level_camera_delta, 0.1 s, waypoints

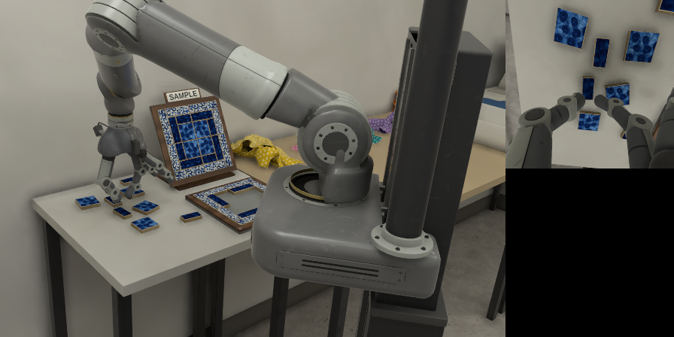R -285 618 1282, 0 100 0, 69 0 73, 13, tips 0 -19 176, 30 123 159, 0 17 178, -30 124 157. Base. Camera 1482, 2 39 92, 100 -6 0

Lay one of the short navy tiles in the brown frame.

R500504500500500500499t500500500i500502498m500500500r500500500 B500500500
